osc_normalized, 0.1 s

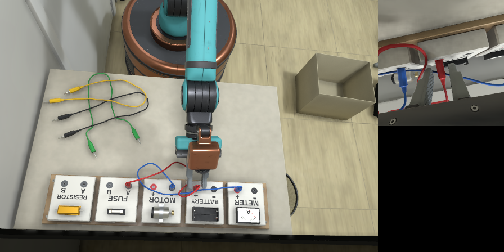R 823 345 63, 80 36 -48, -41 91 0, 25. Camera 983 293 789, -38 -3 -92, -37 92 12

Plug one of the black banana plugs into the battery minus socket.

[-0.077, -0.041, 0.050, 0.004, -0.010, 0.000, 0.54]
